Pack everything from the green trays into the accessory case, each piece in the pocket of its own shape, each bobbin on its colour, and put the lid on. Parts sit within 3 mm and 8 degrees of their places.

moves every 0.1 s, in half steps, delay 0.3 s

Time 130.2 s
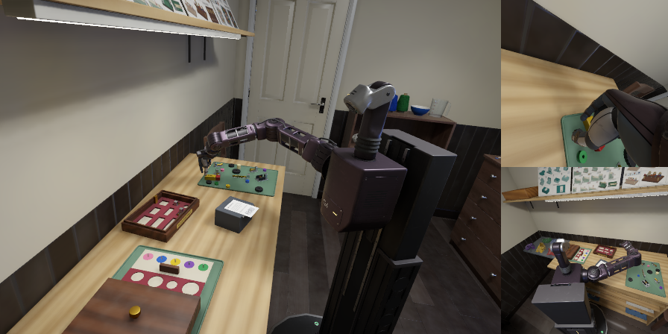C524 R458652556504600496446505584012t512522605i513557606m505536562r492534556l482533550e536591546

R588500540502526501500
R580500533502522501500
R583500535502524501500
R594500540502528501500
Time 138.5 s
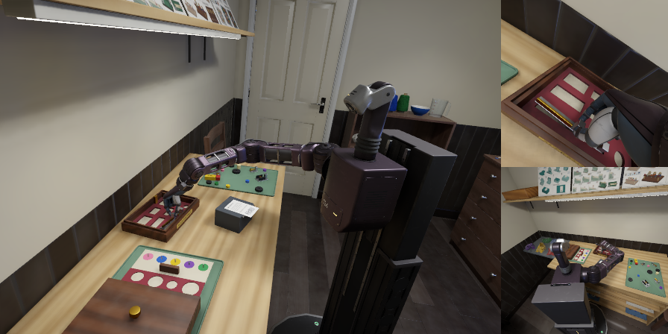C524 R439662478512597479405517528002t514529604i514550605m505538553r491536547l482535543e511608520

R500500506
R501500504
R501500503502500501500
R503502499507500504500
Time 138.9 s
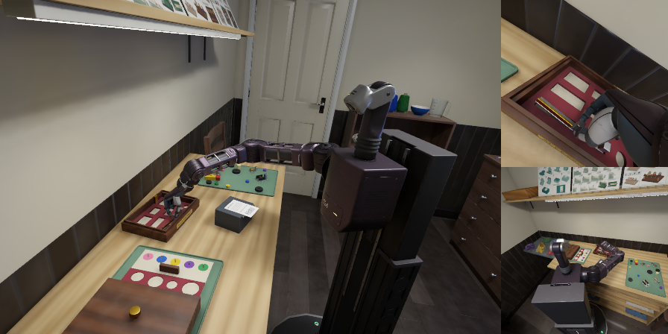C524 R439663478511597479405516527002t514529604i514550605m505538553r491536547l482535543e512608521

R506502496512500508500
R504502493513500506500
R503502492512500502500
R501502492511498498500
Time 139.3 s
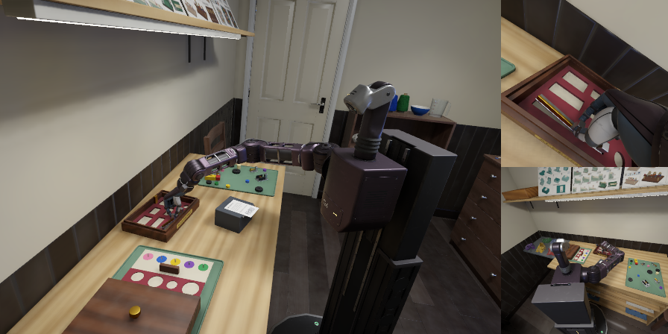C524 R439663479509598482405514527002t514529604i514550605m505538553r491536547l482535543e512608521

R503500492512498496500
Rt500511496i501488495
hold
hold
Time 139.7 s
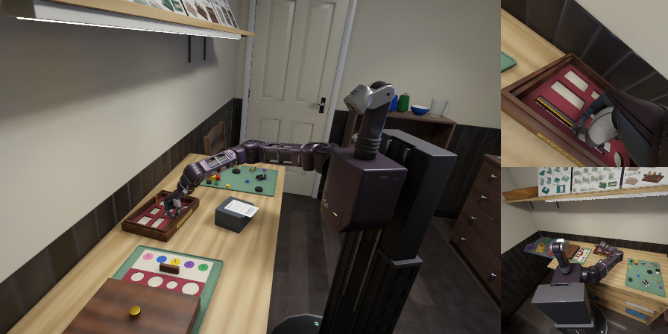C524 R439664478509599490405511528002t514529604i514550605m505538553r491536547l482535543e511608519

Rt501509497i501491497
Rt501503499i501497499
Rt500499500i500501500
Rt500498500i500502500
